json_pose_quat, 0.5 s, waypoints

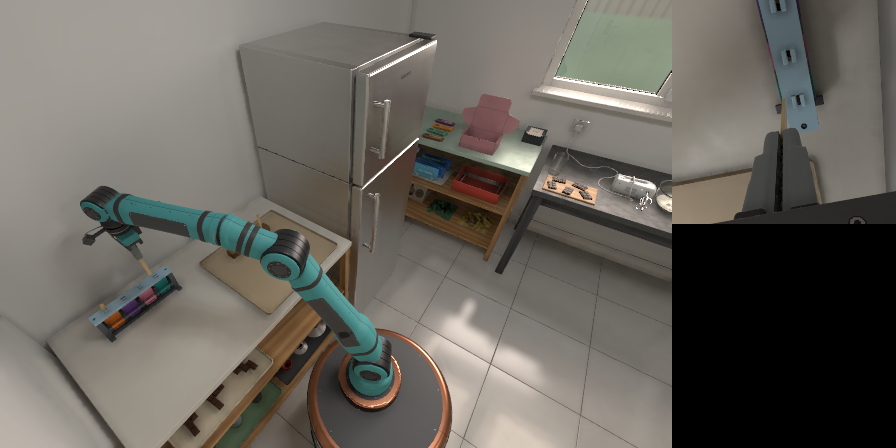R 683 543 1039, 1 -2 -100, 95 30 0, 2. Base. Camera -299 444 1835, 59 -45 -67, -60 -80 0
{"arm": {"position": [0.683, 0.543, 1.039], "rotation": [0.009, 0.593, 0.805, -0.006], "gripper": 0.002}, "base": [0.000, 0.000, 0.000]}

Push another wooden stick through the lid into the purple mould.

{"arm": {"position": [0.669, 0.647, 1.022], "rotation": [0.000, 0.592, 0.806, -0.002], "gripper": 0.000}}
